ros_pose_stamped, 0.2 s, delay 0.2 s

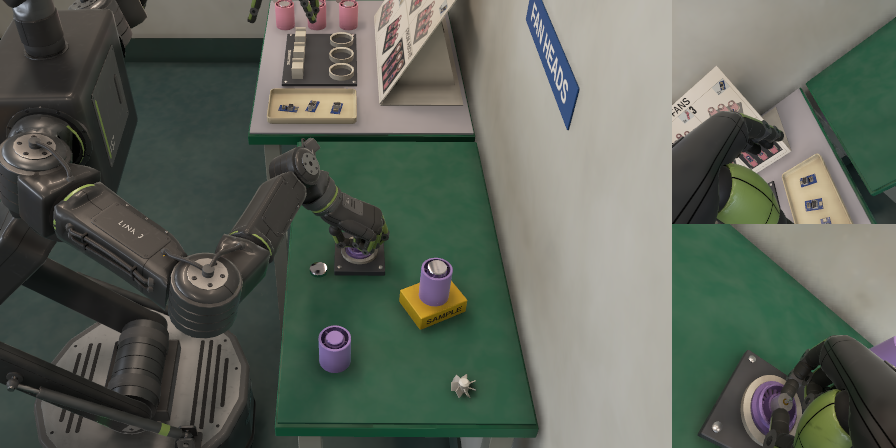R 515 -122 20, 3 0 -100, 100 -6 3, 4, tips 19 32 106, 18 58 108, 6 45 63, -10 43 55, -22 42 51. L 378 269 274, 0 0 -100, -100 0 0, 96, tips 15 12 123, 21 -106 124, 4 -106 125, -13 -107 122, -28 -104 102. Camera 447 -1043 952, 2 73 -69, 100 -3 0
right_pose: {position: {x: 0.5148, y: -0.1216, z: 0.0204}, orientation: {x: 0.726, y: 0.687, z: 0.011, w: 0.011}}
right_gripper: {position: 0.0044}
right_thumb: {thumb_x: 0.0187, thumb_y: 0.0320, thumb_z: 0.1061}
right_index: {index_x: 0.0184, index_y: 0.0576, index_z: 0.1078}
right_middle: {middle_x: 0.0061, middle_y: 0.0453, middle_z: 0.0625}
right_ring: {ring_x: -0.0104, ring_y: 0.0429, ring_z: 0.0555}
right_little: {little_x: -0.0220, little_y: 0.0422, little_z: 0.0506}
left_pose: {position: {x: 0.3775, y: 0.2689, z: 0.2739}, orientation: {x: 0.707, y: -0.707, z: 0.002, w: 0.000}}
left_gripper: {position: 0.0960}
left_thumb: {thumb_x: 0.0150, thumb_y: 0.0120, thumb_z: 0.1231}
left_index: {index_x: 0.0211, index_y: -0.1056, index_z: 0.1242}
left_middle: {middle_x: 0.0040, middle_y: -0.1062, middle_z: 0.1253}
left_ring: {ring_x: -0.0126, ring_y: -0.1069, ring_z: 0.1215}
left_little: {little_x: -0.0282, little_y: -0.1044, little_z: 0.1022}

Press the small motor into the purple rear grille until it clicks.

right_pose: {position: {x: 0.5148, y: -0.1217, z: 0.0225}, orientation: {x: 0.727, y: 0.687, z: -0.001, w: 0.006}}
right_gripper: {position: 0.0000}
right_thumb: {thumb_x: 0.0197, thumb_y: 0.0520, thumb_z: 0.0941}
right_index: {index_x: 0.0234, index_y: 0.0336, index_z: 0.0928}
right_middle: {middle_x: 0.0061, middle_y: 0.0452, middle_z: 0.0626}
right_ring: {ring_x: -0.0100, ring_y: 0.0432, ring_z: 0.0556}
right_little: {little_x: -0.0215, little_y: 0.0422, little_z: 0.0508}
left_pose: {position: {x: 0.3822, y: 0.2696, z: 0.2722}, orientation: {x: 0.707, y: -0.707, z: 0.001, w: 0.001}}
